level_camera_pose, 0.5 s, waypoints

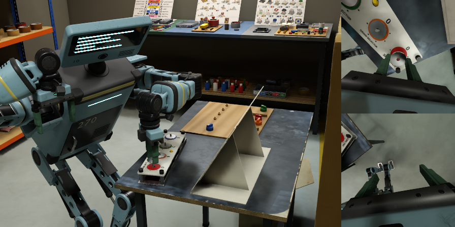R -388 512 1224, -1 100 0, -67 -1 -74, 109. L -92 693 1315, 0 100 1, 43 0 -90, 40. Base. Camera 776, -1 37 93, 100 4 0
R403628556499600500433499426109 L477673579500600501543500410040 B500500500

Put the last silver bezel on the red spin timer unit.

L477674578500600500543500410030
